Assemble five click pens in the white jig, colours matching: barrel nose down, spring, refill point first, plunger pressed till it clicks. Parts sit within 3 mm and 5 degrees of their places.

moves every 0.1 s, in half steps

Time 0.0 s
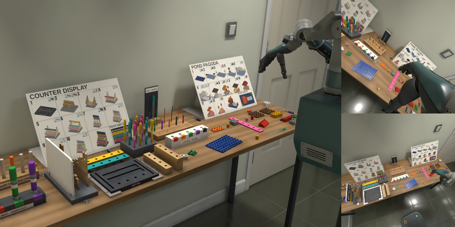C522 R615615653500600499429501570096t515488623i521606624m504606625r487607622l472604602e701612641

R500498497
Rm500498500
Ri498500500m500481499r500489501l500498501
Ri496500500m500456485r500458494l502476507
Ri495500500m502446462r502437467l506446496
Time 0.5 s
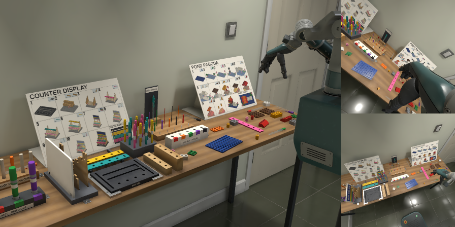C522 R615615653500600499429501570085t515488623i518605624m504570616r487575619l473587608e701612641

Rm502461457r503451448l507440468
Ri498500500m502484471l505464455
Rl501490466
Rm500499494l500501485
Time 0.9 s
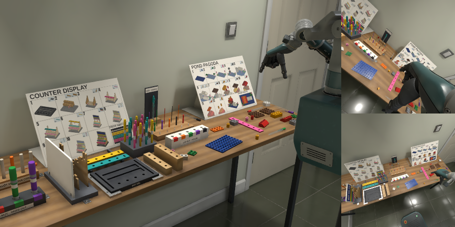C522 R615615653500600499429501570072t515488623i515605624m506544579r490539571l479538564e701612641

Rm500500495r500501495
R499494496l500501497
R499482496e503482498
R499466496e507464495
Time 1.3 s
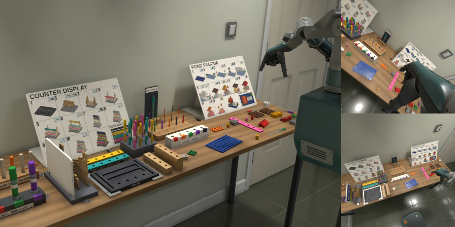C522 R615612653500600499429501570072t515488623i515606624m506544574r490540566l478539560e701610641

R499452496e502458499
R500452497e498464501
R499456498e500464500
R500462497e503464498
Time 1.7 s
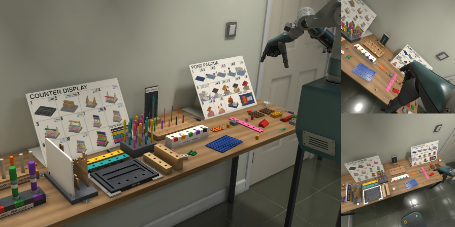C522 R615602653500600499429501570072t515488623i515606624m506544574r490540566l478539560e700601642

R499464496e508466497
R499464496e506464498
R499462496e509460496
R500470497e513462494
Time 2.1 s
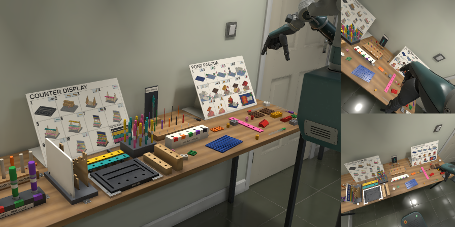C522 R615594653500600499429501570072t515488623i515606624m506544574r490540566l478539560e700593641

R500486497e513480494
hold
hold
hold
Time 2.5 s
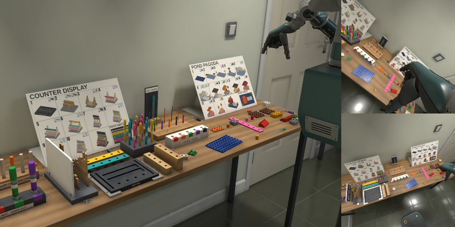C522 R615594654500600499429501570072t515488623i515606624m506544574r490540566l478539560e701590641

hold
hold
B505500499
B514499496
B525497492
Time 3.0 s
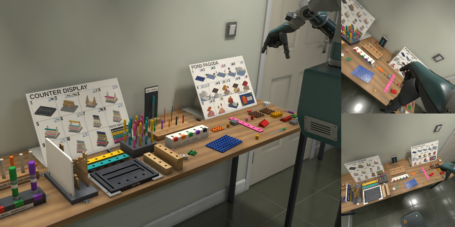C522 R614593655500600499429500570072t515488623i515606624m506544574r490540566l478539560e700590642

B534496489
B542496488
B547496486
B550495485
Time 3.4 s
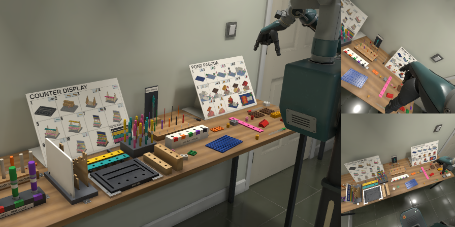C522 R608594670500600499432501573072t515488623i515606624m506544574r490540566l478539560e693590654

B551495485
B549495486
B544495486
B538496488
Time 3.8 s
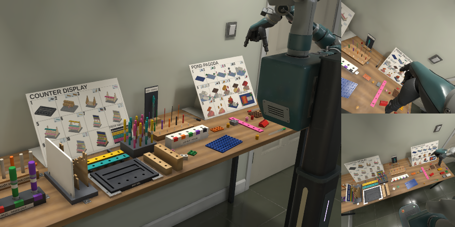C522 R600594688500600499435501576072t515488623i515606624m506544574r490540566l478539560e685590668

B530497491
B521498494
B510499497
hold
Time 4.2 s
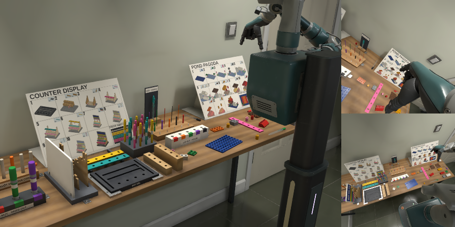C522 R597594697500600499436501577072t515488623i515606624m506544574r490540566l478539560e682590675

hold
hold
hold
hold
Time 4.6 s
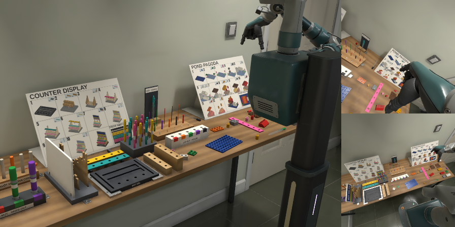C522 R598594696500600499436501577072t515488623i515606624m506544574r490540566l478539560e682590674

hold
hold
hold
R484514492489502505500t500503501i500497501
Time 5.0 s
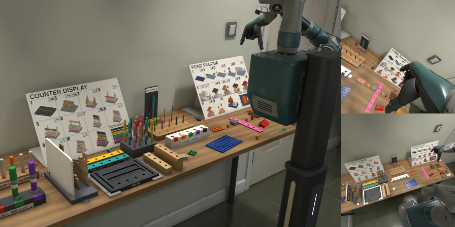C522 R598594696500600499436501577072t515488623i515606624m506544574r490540566l478539560e682590675

R466532487477502509500t500509502i500492502
R447550481463504514500t500511501i500489501
R436560472451508520500t500512500i500487498
R435562467445514522500t500509497i500489493
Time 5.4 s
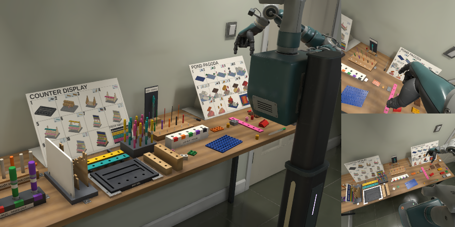C522 R587604691489596473439515577053t515500625i515592625m506544574r490540566l478539560e679594676

R440558467443518520500t500509492i500488486
R444552466444520518500t501512484i501489485
R445548468444524518500t500510485i501490490
R452542473444526515500t500510490i501490496
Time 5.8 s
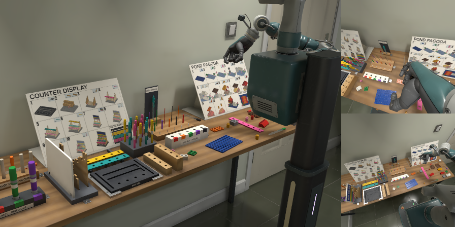C522 R573615683470573439447541574030t516515610i516576608m506544574r490540566l478539560e677599677

R456538475445528512500t501511496i501490499
R459532480445530512500t502511499i501495500
R461530486446532511500t501509500i500495500
R465526493447534508500t500499499i501496498m500500499r500500499
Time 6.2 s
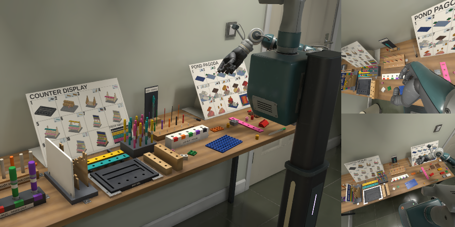C522 R564621679450540424458566562013t517527607i517567608m506544574r490540566l478539560e677604677

R469524497447534508500t499494500i500498500m501500500r499500500
R471524504449536507500t500499500i500499500m500500501r499500500e510510493
R473522507450536506500t500503500i500500501m500500501r500500501
R476520515450538506500r501500500
